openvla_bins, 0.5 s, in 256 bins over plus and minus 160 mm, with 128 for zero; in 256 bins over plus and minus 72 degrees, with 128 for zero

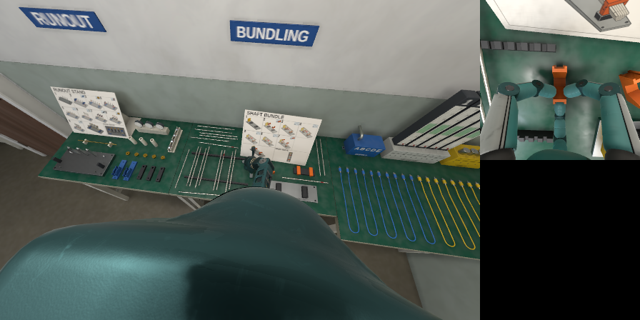R 71 56 997, 2 28 96, 82 54 -18, 14, tips 0 -16 136, 13 8 137, -13 7 136. Base. Camera 1700, 0 -47 -88

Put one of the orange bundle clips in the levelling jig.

138 122 99 128 128 129 0 128 127 129 129 128 128 126 129 130 128 128 128
